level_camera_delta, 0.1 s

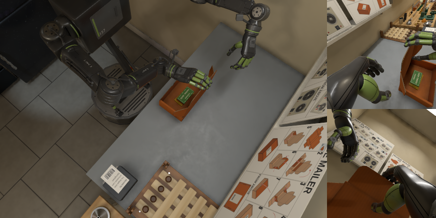R 208 927 433, 78 47 -42, 41 -88 -22, 68, tips 15 6 124, 21 89 126, 4 89 125, -13 89 122, -28 92 108. L 340 900 545, -42 90 -7, -22 -3 97, 52, tips 15 -13 125, 21 -80 126, 4 -80 125, -13 -81 122, -27 -83 109. Base. Camera 1982, 3 95 32, 100 -3 0

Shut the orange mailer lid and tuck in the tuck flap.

R488510508500500500528t501483499i500516499m500517500r500514500l500511494 L500500500500500500499t500500500i500500500m500500500r500500500 B500500500
